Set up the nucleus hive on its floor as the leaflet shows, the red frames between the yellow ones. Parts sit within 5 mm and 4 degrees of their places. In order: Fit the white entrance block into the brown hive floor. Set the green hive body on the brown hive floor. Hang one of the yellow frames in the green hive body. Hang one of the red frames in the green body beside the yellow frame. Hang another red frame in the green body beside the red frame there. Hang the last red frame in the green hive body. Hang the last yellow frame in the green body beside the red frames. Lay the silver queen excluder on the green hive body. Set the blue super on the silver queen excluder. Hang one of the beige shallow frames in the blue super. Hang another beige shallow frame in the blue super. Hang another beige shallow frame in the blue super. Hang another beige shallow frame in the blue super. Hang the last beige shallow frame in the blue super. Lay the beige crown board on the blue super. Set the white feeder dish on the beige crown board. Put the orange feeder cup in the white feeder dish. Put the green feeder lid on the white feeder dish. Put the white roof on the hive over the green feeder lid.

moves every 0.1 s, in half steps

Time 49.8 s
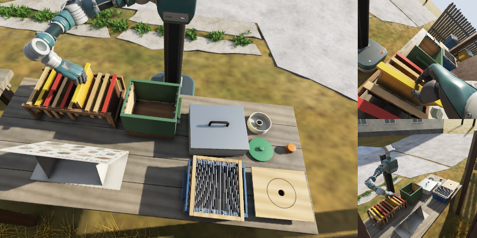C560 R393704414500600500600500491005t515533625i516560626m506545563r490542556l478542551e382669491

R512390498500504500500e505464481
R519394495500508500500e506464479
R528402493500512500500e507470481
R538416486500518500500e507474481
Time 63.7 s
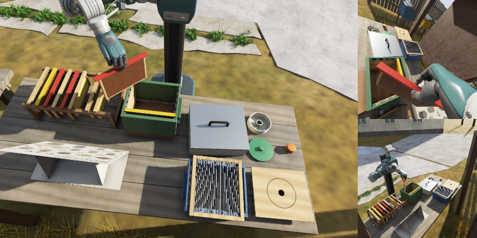C560 R452661399500600500560500420006t515531624i516559626m507545563r490542556l478541551e390648476

R550506482499540498500
R548506483500540500500
R548506483500542500500
R550508482500542500500
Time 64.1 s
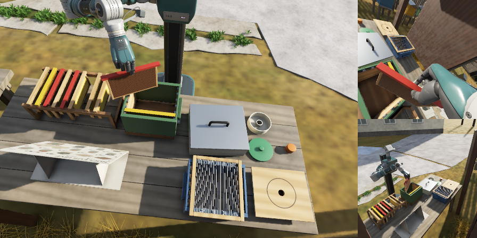C560 R461663395501600500535500406006t515531624i516559626m507545563r490542556l478541551e395646470

R551508480500540500500
R549510480498538501500e537484464
R546514483498538501500e537484466
R541516487500534500500e535488470
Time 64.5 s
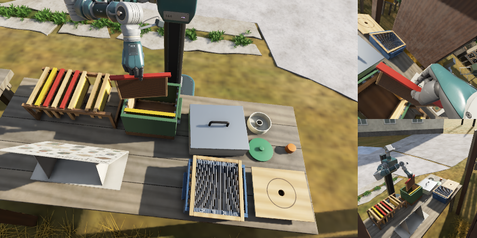C560 R470665391500600500511500401006t515531624i516559626m507545563r490542556l478541551e403643463

R537518488500528500500e534496472
R529516488500522500500e528500477
R525514492500518500500e521500482
R517514496500514500500e514502488
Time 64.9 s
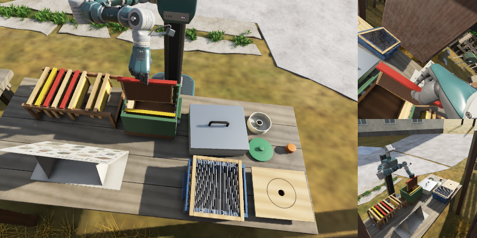C560 R476669389501600500493500400006t515531624i516559626m507545563r490542556l478541551e409642458

R512512498498508501500e509504492
R507508499e505504496
hold
R504498502500500500500
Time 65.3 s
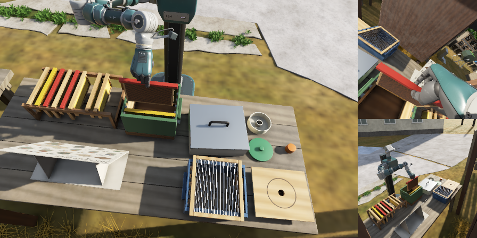C560 R477671388500600500491500400006t515531624i516559626m507545563r490542556l478541551e410642457

hold
hold
hold
R501524502
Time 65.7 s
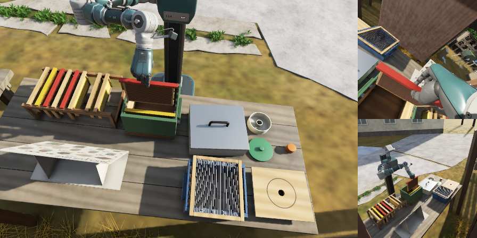C560 R477671388501600500490500400006t515531624i516559626m507545563r490542556l478541551e411642457

R501552502500502500500
R500586500
R501602502
R501614504e490550503
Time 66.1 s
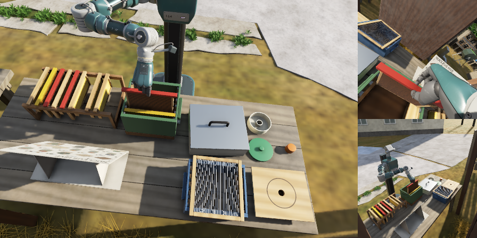C560 R477689388501600500490500401006t515531624i516559626m507545563r490542556l478541551e409650456

R501612504
R501600504
R503584503
R503558503t502514496r500501499
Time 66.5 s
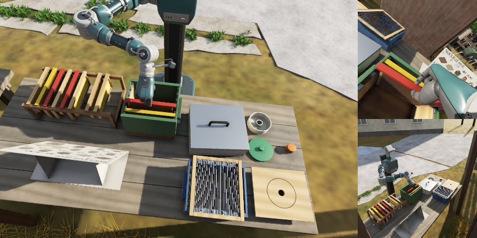C560 R477709388501600500489500401006t515531624i516559626m507545563r490542556l478541551e408660457

R503536503
R503516503
hold
hold
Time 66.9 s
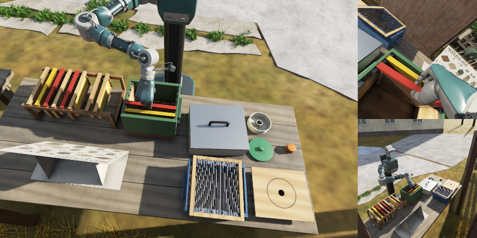C560 R477713388501600500489500401006t515532624i516559626m507545563r490543556l478541551e408663457

hold
R502496499
R500498497
R502502499500498500500
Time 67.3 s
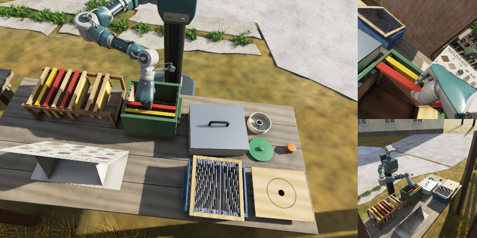C560 R477712388501600500489500401006t515532624i516559626m507545563r490543556l478541551e408662457

R503506500
R501506502
hold
hold
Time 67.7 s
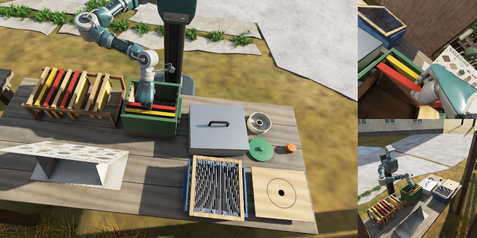C560 R477714388501600500490500400006t515531624i516559626m507545563r490543556l478541551e408663457

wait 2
Rt501507498i501494498
Rt500499500i500499500
Ri500501500
Rt500498500i500501500
